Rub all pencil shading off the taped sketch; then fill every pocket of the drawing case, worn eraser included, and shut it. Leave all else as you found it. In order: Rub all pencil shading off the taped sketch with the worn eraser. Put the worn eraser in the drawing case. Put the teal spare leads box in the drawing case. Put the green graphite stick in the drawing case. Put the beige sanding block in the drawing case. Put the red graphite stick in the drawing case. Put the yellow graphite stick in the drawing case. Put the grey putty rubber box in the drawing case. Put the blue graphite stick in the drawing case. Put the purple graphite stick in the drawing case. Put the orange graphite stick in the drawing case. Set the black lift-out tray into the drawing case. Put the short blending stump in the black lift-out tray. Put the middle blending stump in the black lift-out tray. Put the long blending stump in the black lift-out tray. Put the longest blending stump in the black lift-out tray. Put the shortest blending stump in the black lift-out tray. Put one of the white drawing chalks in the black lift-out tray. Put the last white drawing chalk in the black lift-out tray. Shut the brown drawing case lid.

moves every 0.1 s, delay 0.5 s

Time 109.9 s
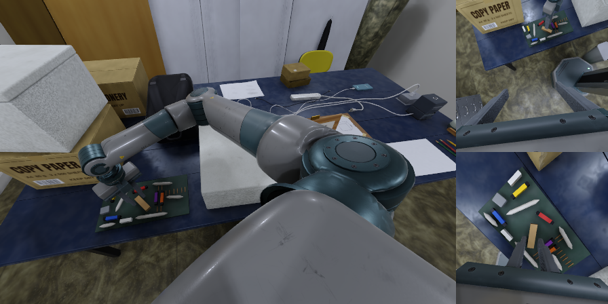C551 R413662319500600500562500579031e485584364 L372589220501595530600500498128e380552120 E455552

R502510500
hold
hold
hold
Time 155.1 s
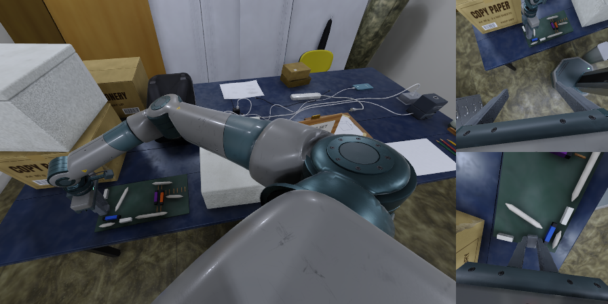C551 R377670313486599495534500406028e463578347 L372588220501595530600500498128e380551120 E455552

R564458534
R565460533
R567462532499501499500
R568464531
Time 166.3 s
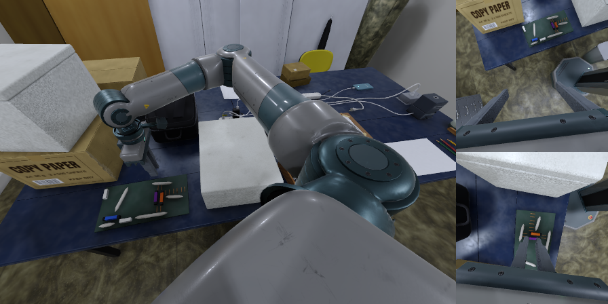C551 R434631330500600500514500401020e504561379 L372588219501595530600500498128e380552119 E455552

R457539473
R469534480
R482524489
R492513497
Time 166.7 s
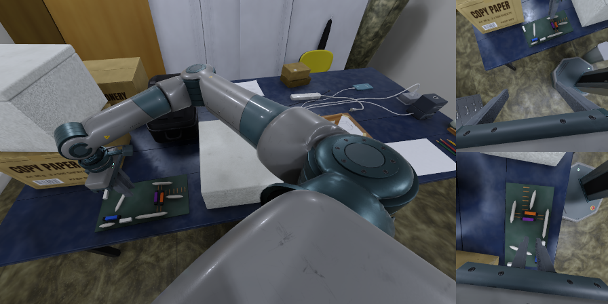C551 R411644317501600500513500401020e481569365 L372588220501595530600500498128e380552120 E455552

hold
hold
hold
hold
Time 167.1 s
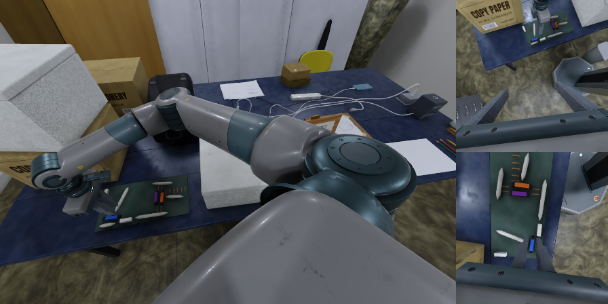C551 R395658307501600500513500401020e466578351 L372588220501595530600500498128e380552120 E455552

hold
hold
hold
hold
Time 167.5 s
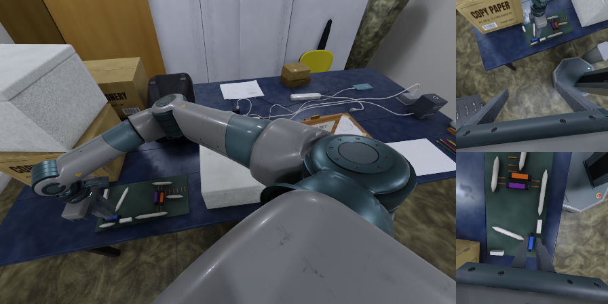C551 R392662306500600500513500401020e465580348 L372588220501595530600500498128e380552120 E455552

R502499500
R503499500
hold
hold
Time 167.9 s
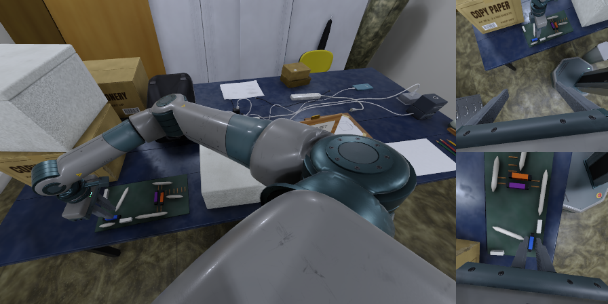C551 R392662306500600500513500401020e465580348 L372588220501595530600500498128e380552120 E455552

hold
hold
hold
hold
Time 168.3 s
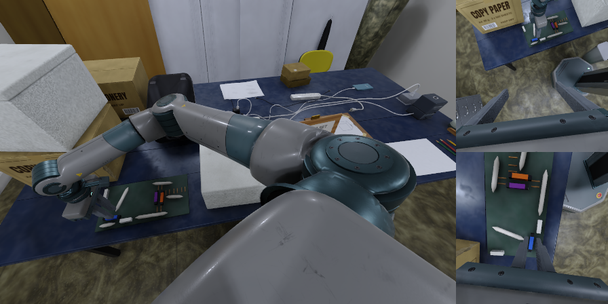C551 R393662306500600500513500401020e465580348 L372588220501595530600500498128e380552120 E455552

R500508501
R499517502
R499522502
R500520501
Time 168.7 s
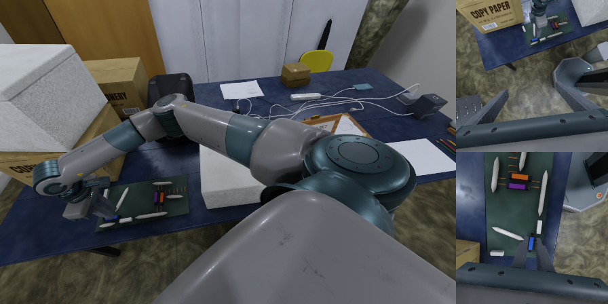C551 R393662306500600500513500401020e465580349 L372588220501595530600500498128e380552120 E455552

R501517500
R501514500
R501509500
hold
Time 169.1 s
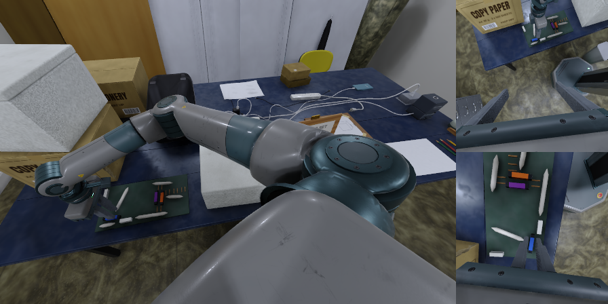C551 R392665306500600500514500401020e465581348 L372588220501595530600500498128e380552120 E455552

hold
hold
R501499500500500500490
hold
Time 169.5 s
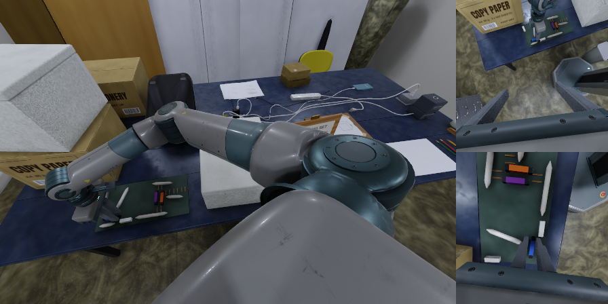C551 R392671307500600500513500401020e465585346 L372588220501595530600500498128e380552120 E455552

hold
hold
R501499500500500500497
R502499500500500500507
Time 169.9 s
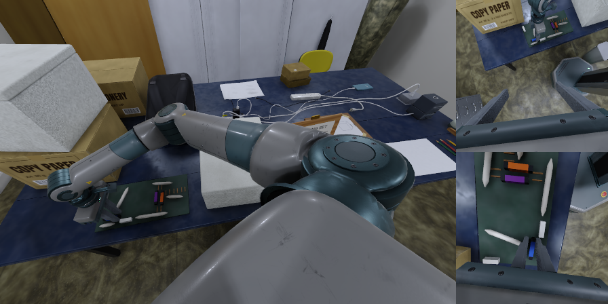C551 R392673307500600500513500401020e465586346 L372588220501595530600500498128e380552120 E455552

hold
hold
R501499500
hold
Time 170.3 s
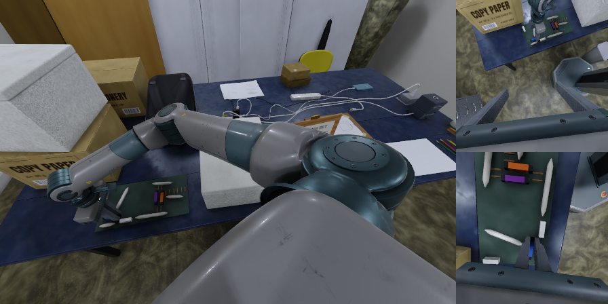C551 R392673307500600500513500401012e465586346 L372588220501595530600500498128e380552120 E455552

hold
hold
R501491500
R503482501
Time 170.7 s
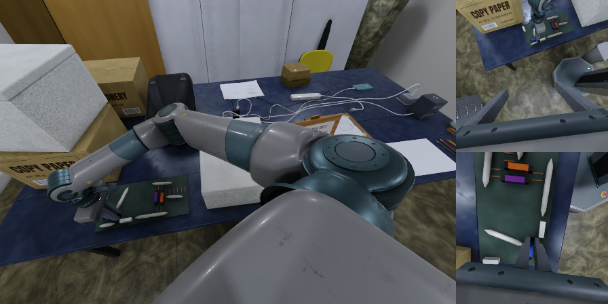C551 R392673307500600500513500401012e465586346 L372588220501595530600500498128e380552120 E455552

R512470509500495500500
R523461518500489500500
R536454528500485500500
R546451534499483500500
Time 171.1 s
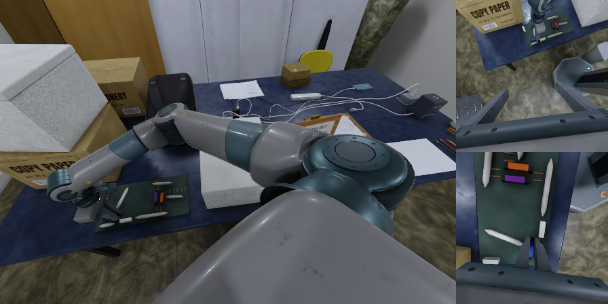C551 R392673307500600500513500401012e465586346 L372588220501595530600500498128e380552120 E455552

R553451536499482499500
R557453536499481499500
R560455535500481499500
R562457535500481499500
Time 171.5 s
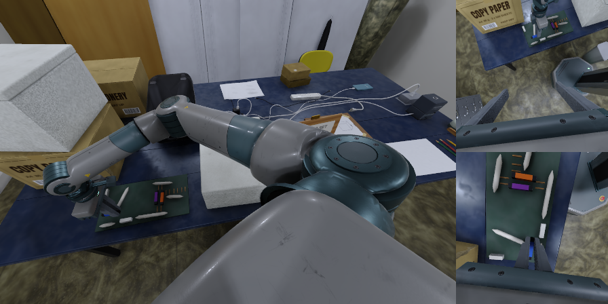C551 R395664309500600501519501402012e468581351 L372588220501595530600500498128e380552120 E455552

R564459534500481499500
R565461533500481499500
R567463532500480499500e566472524
R569465531500480499500
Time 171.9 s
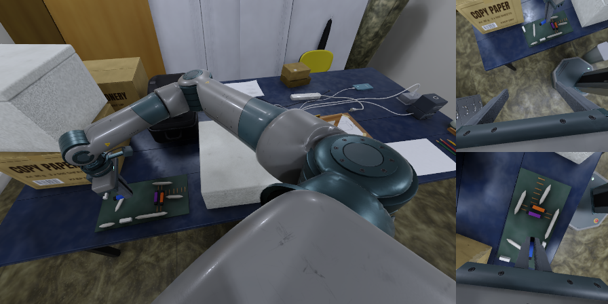C551 R412647321499600500540500408012e484569367 L372588220501595530600500498128e380552120 E455552

R571468530500480499500
R572471529500480499500
R573474528500480498500
R574476527500480498500
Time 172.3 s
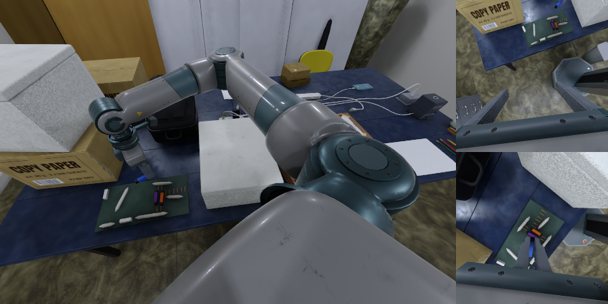C551 R434633333499600500560501420012e506560379 L372588220501595530600500498128e380552119 E455552

R576479526500479499500e588491493
R578482524500479499500e591492486
R579485523500479499500
R579489521500480499500
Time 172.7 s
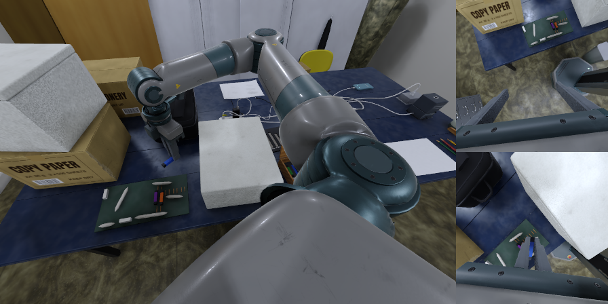C551 R458621344499600501578501437012e533551386 L372588219501595530600500498128e380552119 E455552

R579493520500480499500
R580497518500480499500
R580502516500481499500
R580507514500481499500
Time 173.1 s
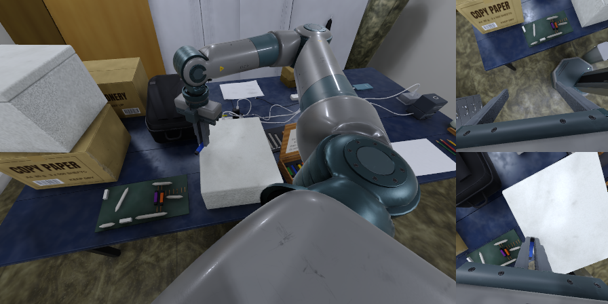C551 R484614353499600501591501459012e564549383 L371589219501595530600500498128e380552119 E455552

R579513512500481499500
R578518511500481499500e565509432 Le499499501
R576525509500482499500
R573532506500483499500
